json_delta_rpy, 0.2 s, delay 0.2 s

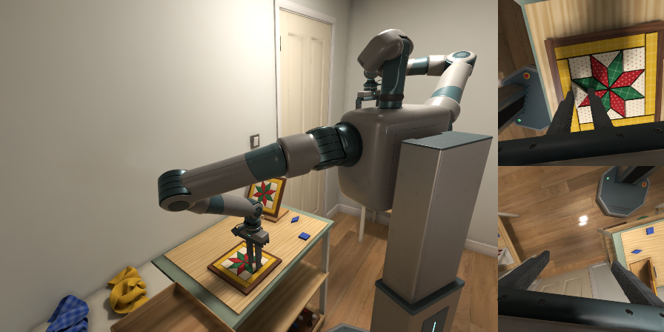R 489 -409 532, 0 0 -100, 0 100 0, 128. L 296 379 53, 0 1 -100, 91 42 0, 29. Base. Camera -470 687 763, 88 -36 -32, -39 -92 -6

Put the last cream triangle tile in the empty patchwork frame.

{"left": {"position": {"x": -0.5, "y": -0.3, "z": -4.9}, "grip": 0.00}}
